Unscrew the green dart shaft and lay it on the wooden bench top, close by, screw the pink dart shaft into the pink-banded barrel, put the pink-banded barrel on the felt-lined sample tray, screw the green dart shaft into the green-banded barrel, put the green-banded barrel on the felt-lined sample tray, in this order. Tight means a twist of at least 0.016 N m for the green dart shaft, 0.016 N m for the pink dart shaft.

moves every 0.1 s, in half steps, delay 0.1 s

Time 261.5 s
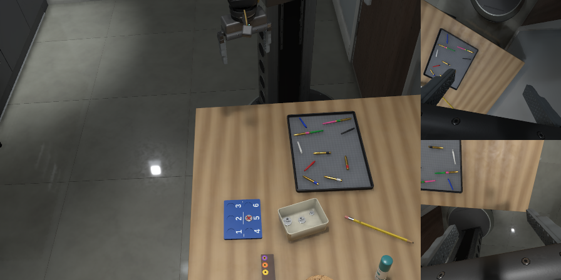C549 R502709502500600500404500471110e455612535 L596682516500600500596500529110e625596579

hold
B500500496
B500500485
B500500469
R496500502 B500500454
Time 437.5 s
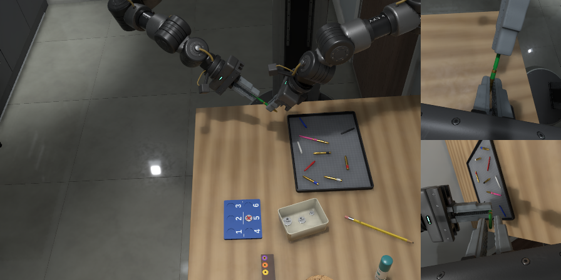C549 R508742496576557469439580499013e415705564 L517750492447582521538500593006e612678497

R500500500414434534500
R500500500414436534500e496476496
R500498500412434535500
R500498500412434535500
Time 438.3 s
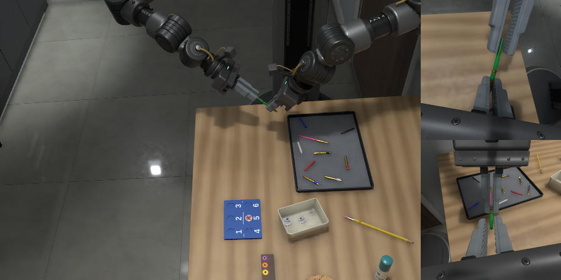C549 R508742496576558470482473405013e413698563 L517750492447582521538500593006e612678497

R501500501414436534500e497480497
R500498500412434535500
R500498500413434533500
R500500500414436534500
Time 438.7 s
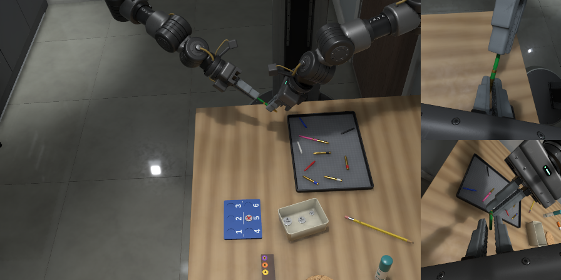C549 R508742495576557469535424445013e413694563 L517750492447582521538500593006e612679497

R500500500412434535500
R500500500412434535500e499482499
R500500500414436534500
R501500501414434534500
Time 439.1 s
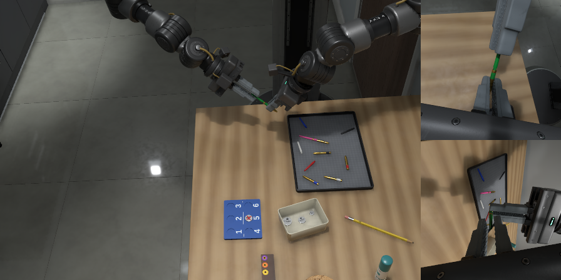C549 R508742495576557469564426520013e413691562 L517750492447582521538500593006e612678497

R501500501412434535500
R500500500413434533500e499480499
R500498500412434535500
R500498500412434535500
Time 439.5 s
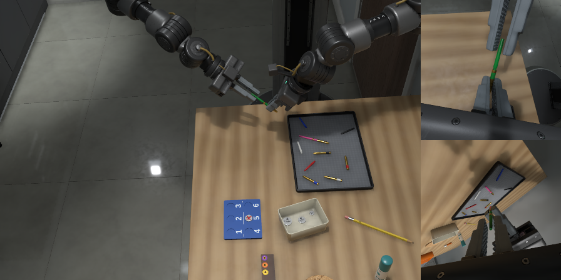C549 R508742495576557470551476583013e413688561 L517750492447582521538500593006e612678497

R500500500414436534500
R500500500420440531500
R500500500448462520500
hold
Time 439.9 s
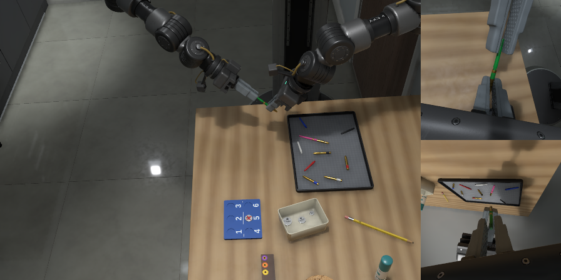C549 R508742495576557469506541591013e413685561 L517750492447582521538500593006e612678497

hold
R500500500500500500488
hold
hold
